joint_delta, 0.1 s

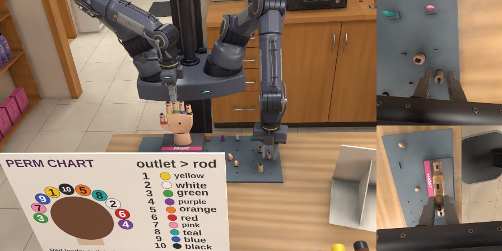R joints 3 36 43 104 -43 69 -24, 409 -52 1032, 0 0 -100, -99 11 0, 15. L joints 3 52 -11 89 -19 37 -12, 518 269 828, 0 0 -100, 30 95 0, 28. Torso joints 561. Camera 1580 64 1737, -81 -5 -58, 0 100 -9

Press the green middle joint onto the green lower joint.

R500499501498501503499514 L500501500499500500500472
